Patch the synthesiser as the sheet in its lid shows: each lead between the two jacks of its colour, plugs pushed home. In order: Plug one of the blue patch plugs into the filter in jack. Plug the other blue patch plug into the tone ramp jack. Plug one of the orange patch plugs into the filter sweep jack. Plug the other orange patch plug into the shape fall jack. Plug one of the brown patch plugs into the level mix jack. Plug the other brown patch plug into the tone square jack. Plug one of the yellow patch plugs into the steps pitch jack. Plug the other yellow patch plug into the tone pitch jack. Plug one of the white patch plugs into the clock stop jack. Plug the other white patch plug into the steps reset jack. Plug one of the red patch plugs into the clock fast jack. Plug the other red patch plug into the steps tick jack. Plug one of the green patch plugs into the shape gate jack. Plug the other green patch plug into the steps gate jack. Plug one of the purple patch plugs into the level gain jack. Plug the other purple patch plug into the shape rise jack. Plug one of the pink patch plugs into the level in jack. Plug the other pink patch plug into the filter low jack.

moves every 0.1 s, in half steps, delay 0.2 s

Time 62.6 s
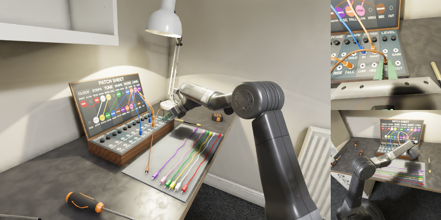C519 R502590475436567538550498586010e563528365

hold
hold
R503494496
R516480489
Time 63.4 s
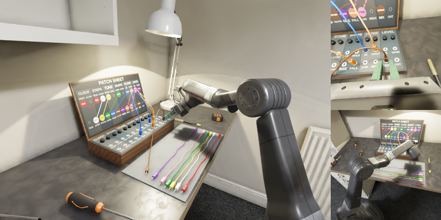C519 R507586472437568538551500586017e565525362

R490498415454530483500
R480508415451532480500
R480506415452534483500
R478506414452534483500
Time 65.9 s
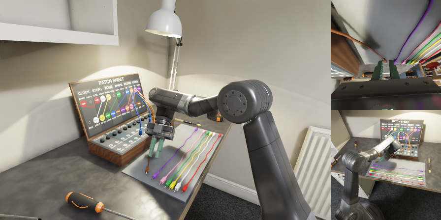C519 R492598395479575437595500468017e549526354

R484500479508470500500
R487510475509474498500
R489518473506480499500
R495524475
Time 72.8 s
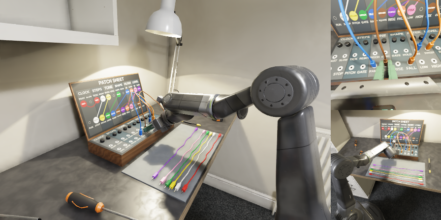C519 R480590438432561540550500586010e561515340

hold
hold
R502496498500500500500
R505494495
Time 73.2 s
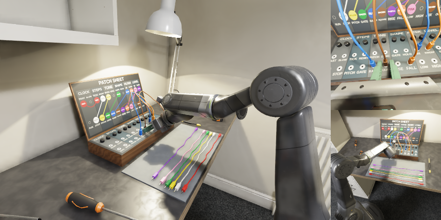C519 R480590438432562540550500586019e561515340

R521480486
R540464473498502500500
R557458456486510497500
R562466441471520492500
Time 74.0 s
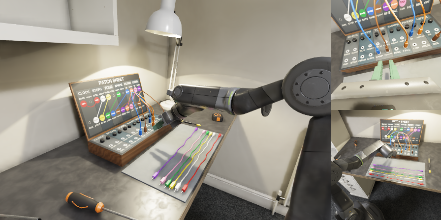C519 R493582426440572536561512578017e571509327

R533506437448536486500
R531504437448536486500
R531504437446534485500
R531504437445534487500
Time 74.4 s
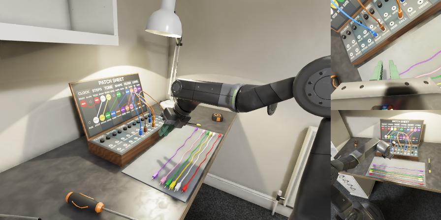C519 R500583413455587519581530551017e572509324

R531502437447536488500
R529502434448536486500
R529500434446534485500
R527500434445534487500
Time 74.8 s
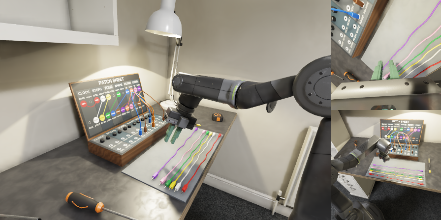C519 R507584400466594494593535515017e572509324

R527502436447534488500
R526510440447534488500
R520532449448534486500
R514552458452532487500
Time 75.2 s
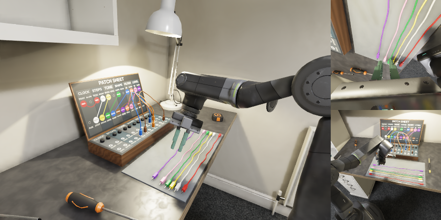C519 R513584386470589467595524479017e573509325

R507560473463524491500
R505554487474516495500
R503534494
R502512498496502499500
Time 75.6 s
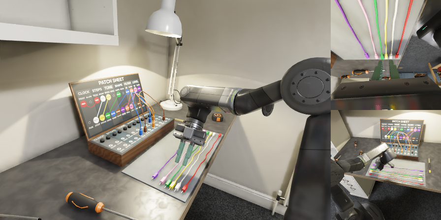C519 R516594377467577445588504453017e571510331

hold
hold
R495512493
R490524488500502500500
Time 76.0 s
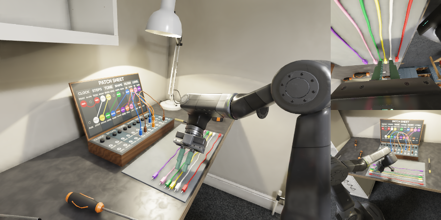C519 R516598377466574442587500450017e570512334

R485528481
R484522477500502498500
R481512470
R482504466
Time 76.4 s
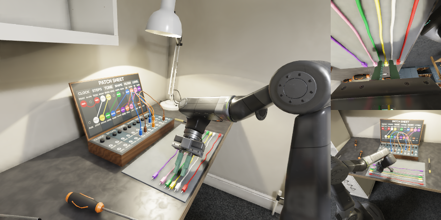C519 R515602375466574442586500449017e568512335

R482500466
R483500470
R489500482
hold
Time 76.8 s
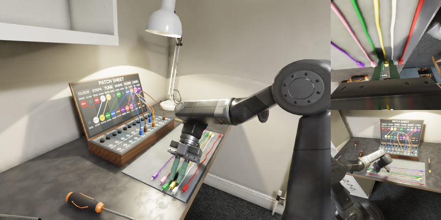C519 R511604368466574442586500449017e568511332

R500500498
R500500498500500500483
hold
hold
hold
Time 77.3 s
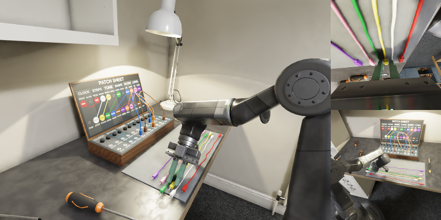C519 R509604366466574442586499449017e568511330

hold
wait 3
R502488500512492502500
R502474502523484507500
R501458504535474509500
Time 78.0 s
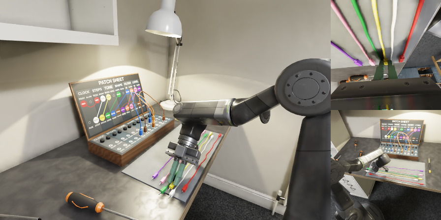C519 R509604366466574442586499449010e568511330

R501448506543468510500
R501442506549464511500
R503442507550464514500
R500442508550464514500
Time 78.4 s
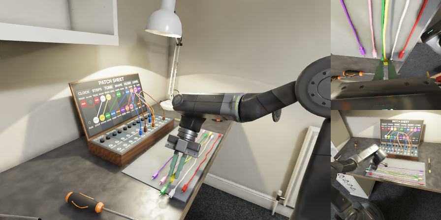C519 R509596367470585456593515466010e573508322

R500440508550464514500
R498440508550462514500
R498442510551462512500
R488452520551464512500
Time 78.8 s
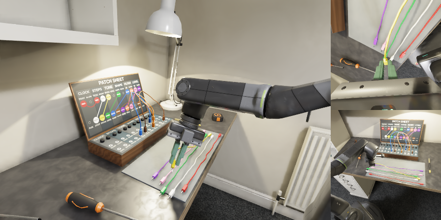C519 R509584369470594481595531501010e583506309

R477464534550464514500
R461486554548464513500
R445506573550464514500
R432524587550464514500
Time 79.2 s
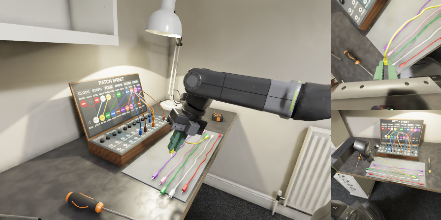C519 R507573373463593507587532538010e592506302

R425530593550464514500
R422532597550464514500
R420532597548464513500
R415530592540472512500
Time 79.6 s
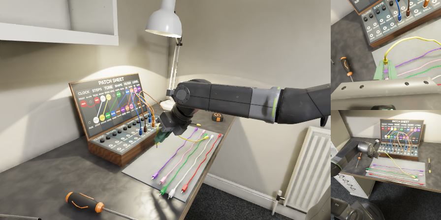C519 R493577390450582527569520570010e584506308

R411528581529480508500
R423520560515490505500
R443512540
R470506519
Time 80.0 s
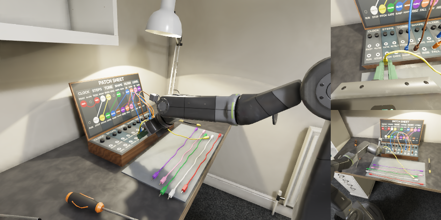C519 R475583409437569537551501586010e568509322

hold
hold
hold
hold
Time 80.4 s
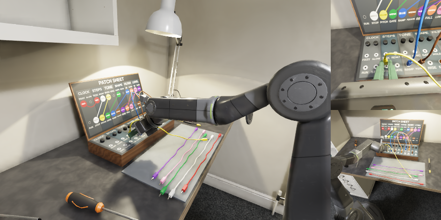C519 R467585415436567537550500587010e561511327

hold
hold
R502504498
R504512499
R502518500
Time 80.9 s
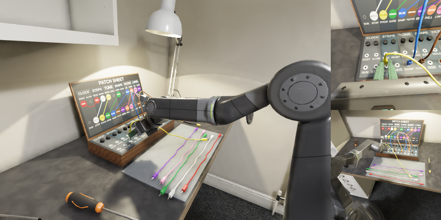C519 R467585415436567537550500587010e561511327

R502516500
R502510498
hold
hold
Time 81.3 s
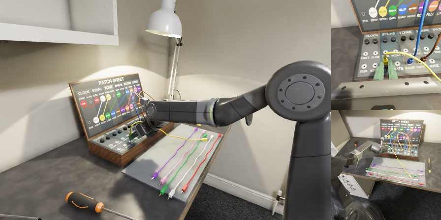C519 R467588415435567537550500587010e561512327

hold
R500514500496500497500
R500526500497500495500
R500530500497500495500
R500534500
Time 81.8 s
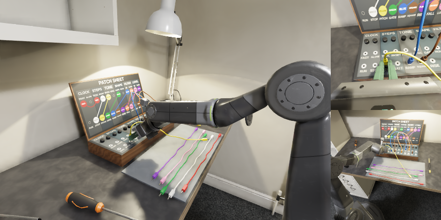C519 R467589415436567537550500587010e560512328

R500528500
R500528500495500493500
hold
hold
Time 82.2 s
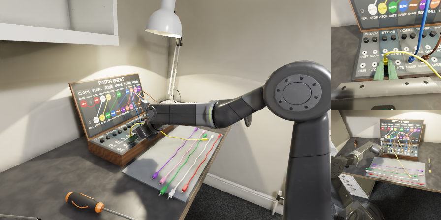C519 R467590415435566538550500587010e560512328

R500514500497500495500
R502502498498500498510
R502500498498500498507
hold
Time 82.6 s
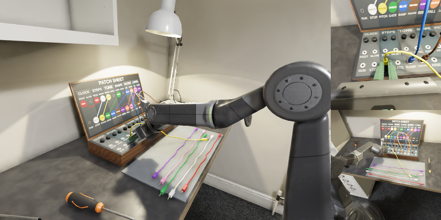C519 R467590415435566538550500587010e560512328

hold
hold
R500498500500500500500
R504496499
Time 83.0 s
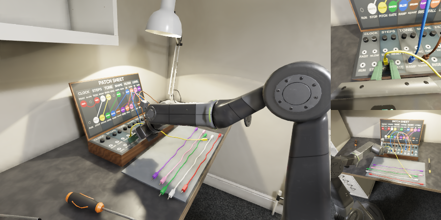C519 R468590415436567537550500587017e560512328

R518480489
R538464481500500498500
R566456484499494485500
R588462497496490471500
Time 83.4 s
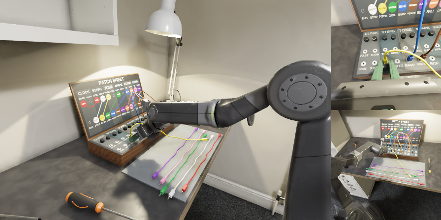C519 R470588413436567537550500587017e561511327

R595480516492484456500
R591498534492482447500
R587510543491480443500
R589510544491480441500
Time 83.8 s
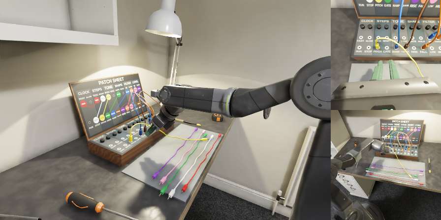C519 R488582414451582530541492591017e569509323

R589508544491480441500
R591506546491480441500
R591504546491480441500
R591504546491480441500
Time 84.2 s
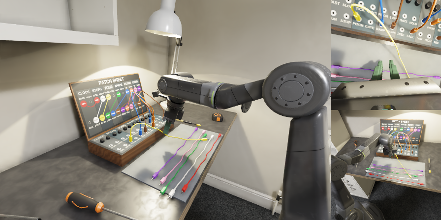C519 R506584424485597519522484596017e563512333

R591502546491480441500
R591502546493480442500
R589504546493478442500
R585510543491478441500
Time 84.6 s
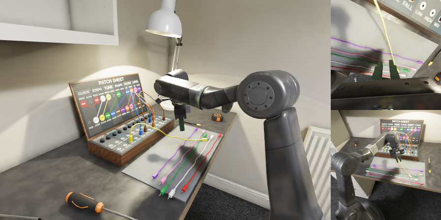C519 R525584434524596514502486599017e556518344

R574534539491480441500
R557554529494482446500
R535560519495486460500
R517552507497492475500
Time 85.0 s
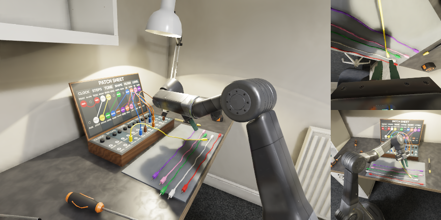C519 R541589442559580514482495598017e551525354

R506532501498496487500
hold
hold
R518498503502494500500
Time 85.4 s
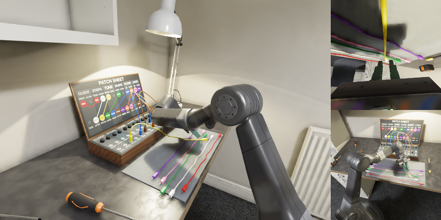C519 R545598444570570516477501597017e547530359

R533500508502488500500
R539506510502488500500
R535516509
R529524508500498500500
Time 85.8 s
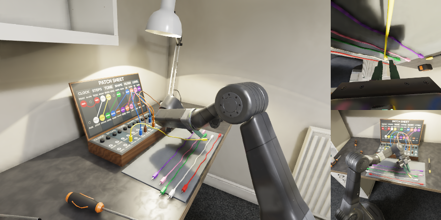C519 R549598445569569521472500596017e549528358

R524524505
R514514503
hold
hold
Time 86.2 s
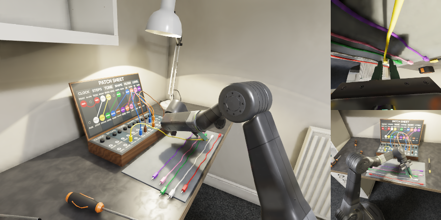C519 R555603447569569522470500595017e552527359

R500500498500498500483
hold
hold
hold
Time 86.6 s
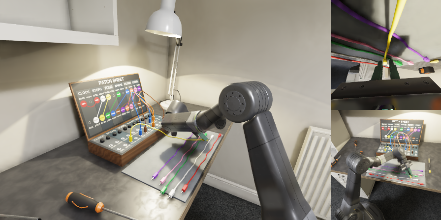C519 R555603447568569523469500595017e552527359

hold
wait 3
R498486498504508511500
R493472497510516522500
R489456496516524534500
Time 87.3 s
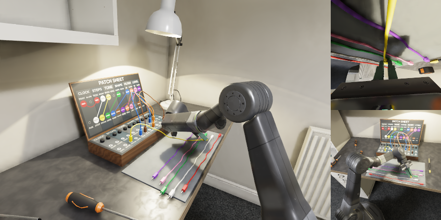C519 R555603447568569523469500595010e552527359

R485448495519528540500
R483440495520532545500
R481438494521534547500
R481438494521536549500
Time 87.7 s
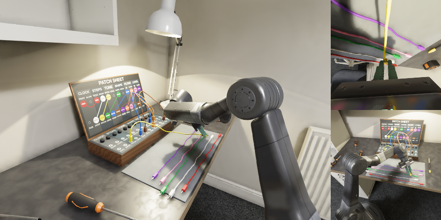C519 R553595447555581520486485598010e556523354

R481438494521534549500
R480436496521534549500
R480434498521534547500
R478434498521534547500
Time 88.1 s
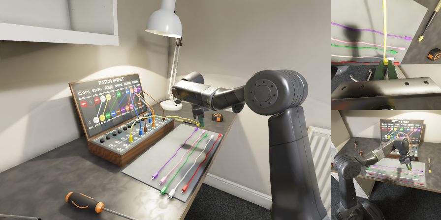C519 R548583446529593523519471594010e564517347

R473440493520534547500
R453452481519534549500
R427470467520532547500
R406496451517526538500
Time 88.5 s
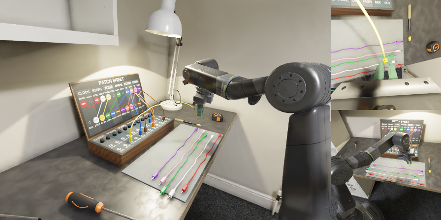C519 R543569445504594533552470580010e570512338

R391518442515522529500
R385530439512518525500
R386532437510516524500
R388532438510516524500
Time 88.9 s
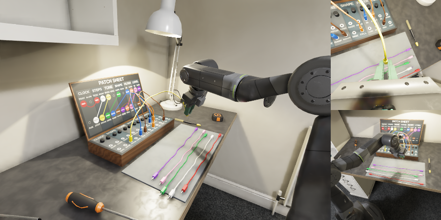C519 R524568436486588546575479563010e573509326

R388532438510516524500
R388532438510516524500
R389530444510516522500
R389528472510514520500
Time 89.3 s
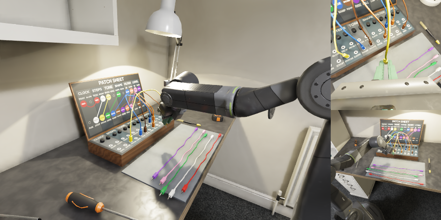C519 R500575423478581555585489552010e570509321

R394526510509512518500
R415518559504508513500
R440510590
R465510587
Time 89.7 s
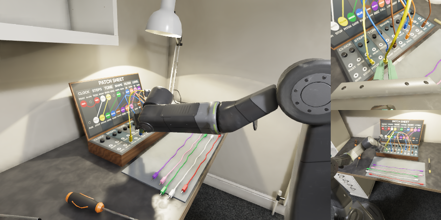C519 R477581417473573563591498542010e559511323

R480514561
R492508531
hold
hold
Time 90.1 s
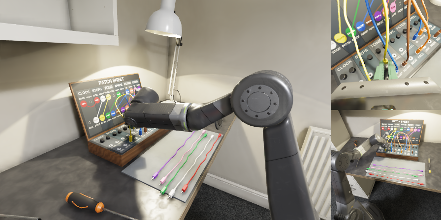C519 R467584433472572563591500541010e547518334

hold
hold
hold
hold
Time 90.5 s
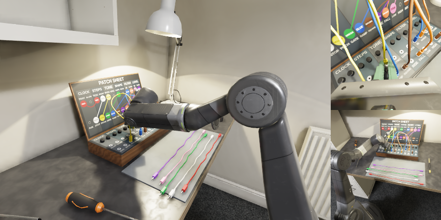C519 R466584434471572563591500541010e546519335

R502498500
hold
hold
hold
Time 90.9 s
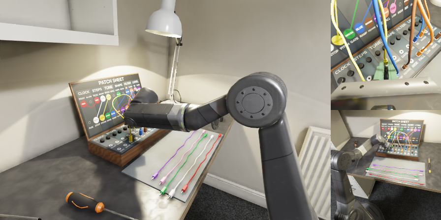C519 R466584434472572563591500541010e546519335

R502506500
R502514502500500498500
R502518502
R502516500
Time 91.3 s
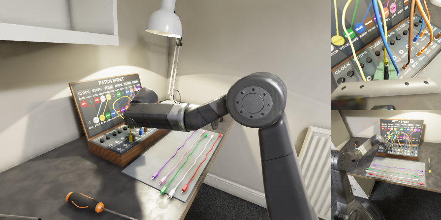C519 R466585434472572563591500541010e546519335

R502512500
hold
hold
hold
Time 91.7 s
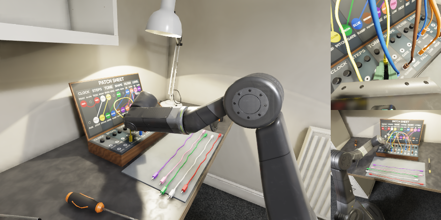C519 R466588435472572563591499541010e545520336

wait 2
R502512502498500500500
R502524502496500499500
R502528502
R502530502
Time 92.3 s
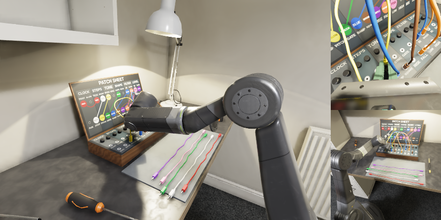C519 R466589435472573563591500541010e545520336

R502528502496502497500
hold
hold
R502514502496500497500
